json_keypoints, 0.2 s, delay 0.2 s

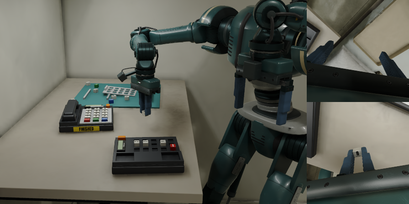R 386 -199 78, -1 0 -100, 10 -99 0, 19. L 397 309 238, 0 0 -100, 0 100 0, 110. Base. Camera 980 802 497, -50 -80 -32, -85 53 1
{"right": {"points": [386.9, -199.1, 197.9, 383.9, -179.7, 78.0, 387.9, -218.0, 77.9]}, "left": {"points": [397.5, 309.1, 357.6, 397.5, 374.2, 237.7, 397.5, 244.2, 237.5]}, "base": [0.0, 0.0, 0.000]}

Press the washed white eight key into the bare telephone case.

{"right": {"points": [428.1, -92.9, 197.8, 431.7, -83.2, 77.8, 424.9, -102.0, 77.8]}, "left": {"points": [397.4, 309.3, 357.6, 397.4, 374.3, 237.6, 397.4, 244.3, 237.6]}}
